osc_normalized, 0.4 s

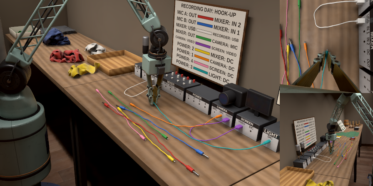R 677 -92 32, -1 11 -99, 100 5 0, 10. Base. Camera 106 -1404 686, 33 86 -40, 94 -35 1

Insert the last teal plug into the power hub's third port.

[0.066, -0.081, 0.227, -0.002, 0.001, -0.401, 0.93, 0.000, 0.000, 0.000]
